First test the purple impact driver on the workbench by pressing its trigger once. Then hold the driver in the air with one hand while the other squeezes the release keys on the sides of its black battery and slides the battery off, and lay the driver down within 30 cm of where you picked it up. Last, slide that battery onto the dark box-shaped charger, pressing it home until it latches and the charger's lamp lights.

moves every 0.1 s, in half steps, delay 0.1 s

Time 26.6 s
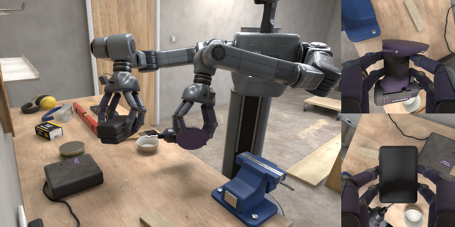C521 R461581423499591459413520545071t522456675i522546676m478541675r478460675e473547553 L519591430482592464407472475049t522531676i522463675m478465675r478535676e636546460

R465516511509528509500 L482510529525472506500e464520523
R467516511509528509500 L482514527523472506500e468520523
R467518509509528509500 L484530529521474506500e473518518
R465520509509528509500 L486544525519476507500
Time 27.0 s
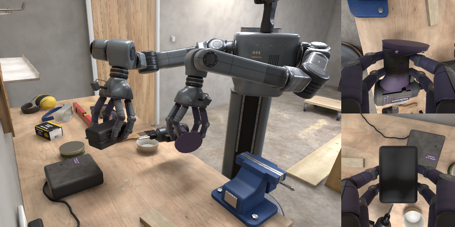C521 R451588426484594469426509566071t522456675i522546676m478541675r478460675e473549549 L514596437487597478418477448049t522531676i522463675m478465675r478535676e627550467

R462534503509526507500 L491558517514484505500
R460544497507522508500 L497564510508492505500
R463550493504514506500 L500564504
R471550490502508504500 L504558504
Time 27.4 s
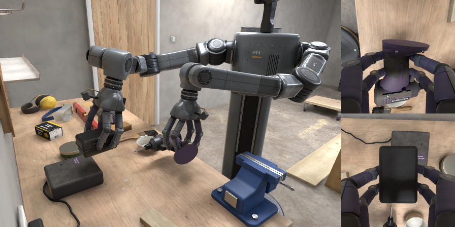C521 R441597426475594479439501579071t522456675i522546676m478541675r478460675e475553543 L512611440487598484425480438049t522531676i522463675m478465675r478535676e625556469

R481540491 L504544504
R490528495500502502500 L504526504
R496510498 L504508504
hold
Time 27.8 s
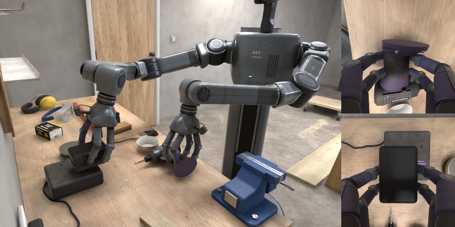C521 R436607424473595481441500581071t522456675i522546676m478541675r478460675e476555540 L512621440487598484424480438049t522531676i522463675m478465675r478535676e626560470

hold
hold
hold
hold
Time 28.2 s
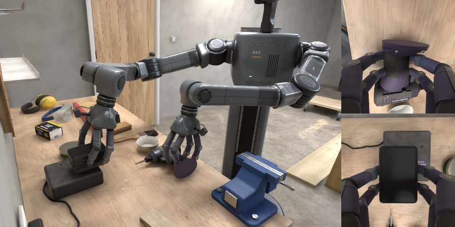C521 R436607423473594481441500581071t522456675i522546676m478541675r478460675e476555540 L512621440486598485424479438049t522531676i522463675m478465675r478535676e626560470

R504490502
R504488502
hold
Lt500464485i500548480
hold
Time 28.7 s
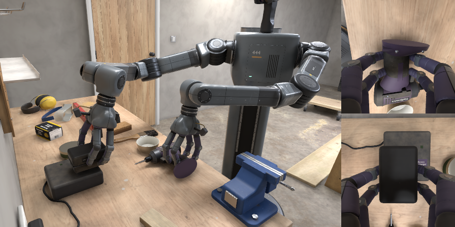C521 R436607423473594481441500581071t522456675i522546676m478541675r478460675e476555540 L512621440486598485424479438049t521531676i522463675m478465675r478535676e626560470

hold
L502502502502500500500t500475492i500533490m500534488r500466488
Lt500494499i500508499m500509499r500491499
R502492502 Lt500501500i500499500m500499500r500501500
L500498502500500500500t500502500i500499500m500498500r500502500
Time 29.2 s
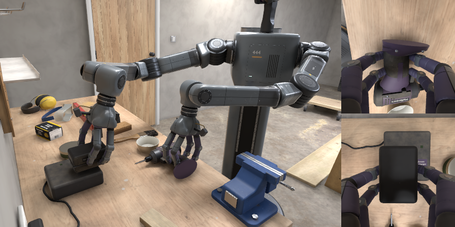C521 R437606423473594481441500581071t522456675i522546676m478541675r478460675e476555540 L512622440486598485424480438052t521532676i522461676m478464675r478536676e626560470

L500500502t500503500i500498500m500498500r500503500
Lt500507500i500497500m500496500r500505500
Lt501515500i500488500m500488500r500511500
Li500489500m500490500r500509499
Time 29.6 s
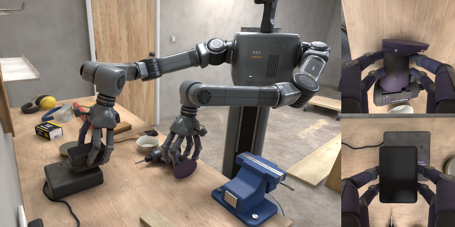C521 R436607424473594481441500581071t522456675i522546676m478541675r478460675e476555540 L512622441486598485424480438066t521541676i522456676m478458676r478542677e625560470

Lt501507499i500495500m500494500
Lt500501500i500502500m500499500
R500496500 L504492502
R491504493 L506474504
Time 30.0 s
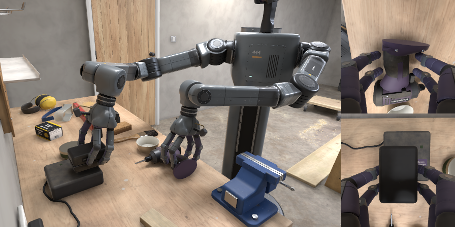C521 R436607423473594481441500581071t522456675i522546676m478541675r478460675e476555540 L512622441486598485424480438077t522548676i522452676m478452676r478548676e626560470

R485510487 L509454507
R481510483498498502500 L511440509
R481504483 L515434513
R481498487 L524430520e519490484
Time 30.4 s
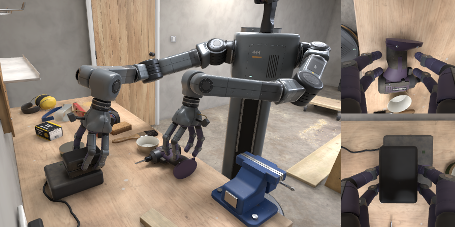C521 R432610420473594480441500580071t522456675i522546676m478541675r478460675e478557535 L514610442486598485424480438076t522548676i522452676m478452676r478548676e628556467

R481494487 L536432525
R485494489 L546440528
R487494489 L550450528
R489494491 L544464525
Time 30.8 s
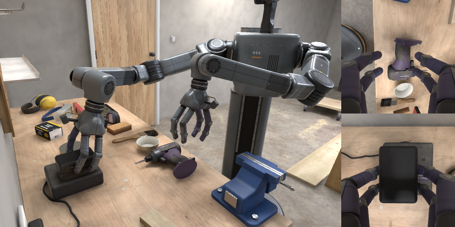C521 R428610417473594480441500581071t522456675i522546676m478541675r478460675e479557532 L521598448485598485424479438076t522548676i522452676m478452676r478548676e634555464

R491494493 L532476520
R492494495 L517488511
R494494496
hold
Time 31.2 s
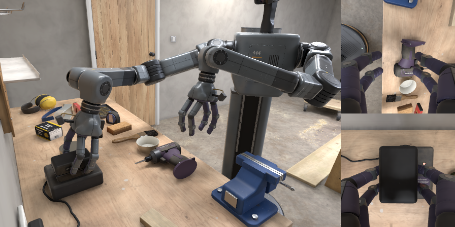C521 R426610415473594480441500581071t522456675i522546676m478541675r478460675e480557528 L527593451486598485424479438076t522548676i522452676m478452676r478548676e639555461

hold
hold
R500496500500500500500
hold
L500502498
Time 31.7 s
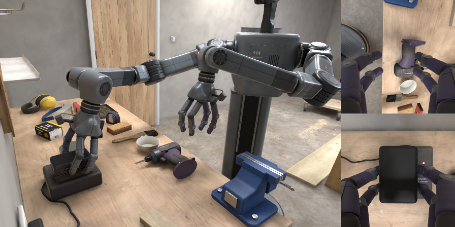C521 R425610415472594480441500581071t522456675i522546676m478541675r478460675e480557528 L527593451486598485424480438076t522548676i522452676m478452676r478548676e639555461

hold
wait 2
Rt500524494i499464491m499467490r499533490
Rt500506499i500491499m500492499r500508499
Rt500499500i500501500m500501500r500499500
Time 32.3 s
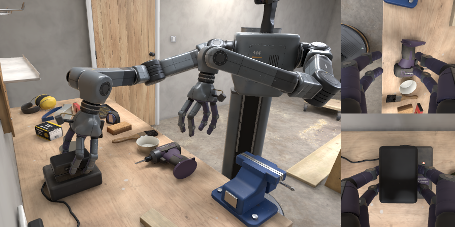C521 R425610415472594480441500581072t522456675i522547676m478541675r478459675e480557528 L527594451486598485424480438076t522548676i522452676m478452676r478548676e639555461

Rt500498500i500502500m500502500r500498500
Rt500497500i500503500m500502500r500498500
Rt500495500i500504500m500504500r500496500
Rt500489500i500511500m500512500r500488500
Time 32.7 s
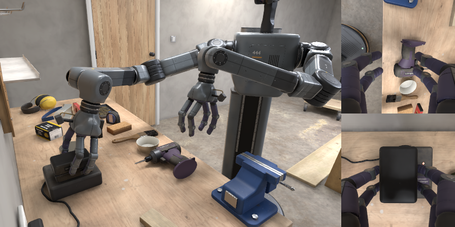C521 R425609415472594480441500581078t522453675i522550676m478546676r478454676e480557528 L527594450486598485424480438076t522548676i522452676m478452676r478548676e639555461

Rt500492500i500507500m500513500r500487500
R502500502i500503500m500507500r500492500
Rr500498500
R502494502m500499500r500501500
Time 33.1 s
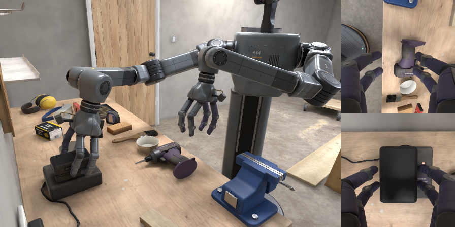C521 R425609415473594480441500581094t522444675i522557676m478557676r478443676e480556528 L527594450486598485424480438076t522548676i522452676m478452676r478548676e639555461

R506478506
R513458509
R517444513
R519438517
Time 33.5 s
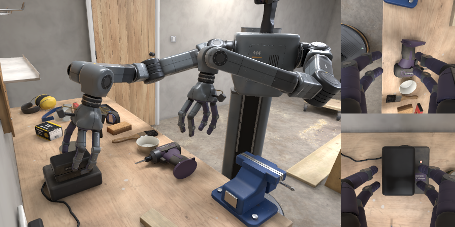C521 R428602417472594480441500581093t522444675i522557676m478557676r478444676e479554531 L527594450486598485424480438076t522548676i522452676m478452676r478548676e639555461

R523436518
R528438524
R532442530
R533450536
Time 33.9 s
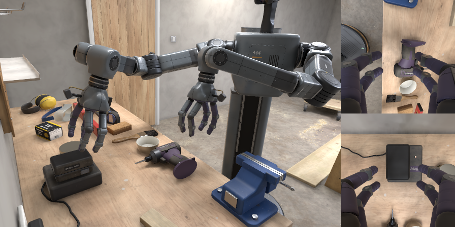C521 R434588422472594479441500581093t522444675i522557676m478557676r478444676e476551537 L527594450486598485424480438076t522548676i522452676m478452676r478548676e639555461

R529462532
R522476522
R511490511
hold
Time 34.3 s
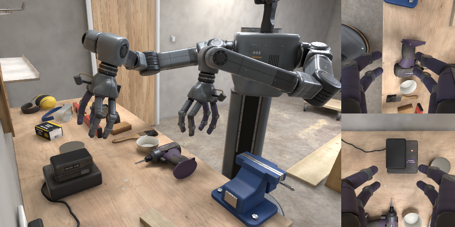C521 R438582428472594479441500581093t522444675i522557676m478557676r478444676e474548542 L527594451486598485424480438076t522548676i522452676m478452676r478548676e639555461

hold
hold
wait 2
R500502500
R498506498
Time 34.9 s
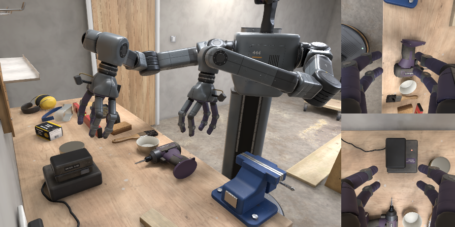C521 R438582427473594480441500581093t522444675i522557676m478557676r478444676e474548542 L527594451486598485424480438076t522548676i522452676m478452676r478548676e639555461

hold
hold
hold
hold
